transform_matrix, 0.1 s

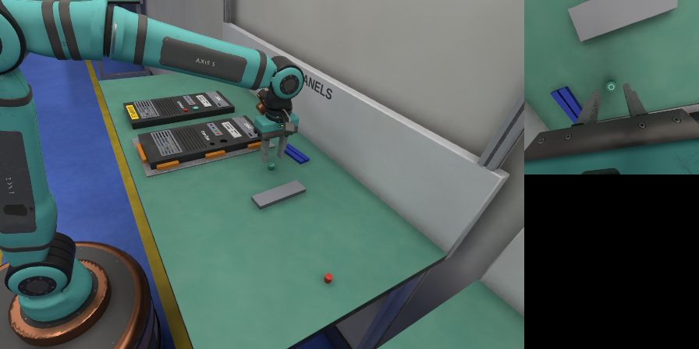R 670 -195 49, 0 0 -100, -99 14 0, 42. Camera 183 -726 525, 52 60 -61, 80 -60 8
matrix: -0.139 -0.990 -0.002 0.670 -0.990 0.139 0.003 -0.195 -0.002 0.002 -1.000 0.049; gripper: 0.042

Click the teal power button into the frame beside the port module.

matrix: -0.139 -0.990 -0.001 0.671 -0.990 0.139 0.002 -0.195 -0.002 0.002 -1.000 0.041
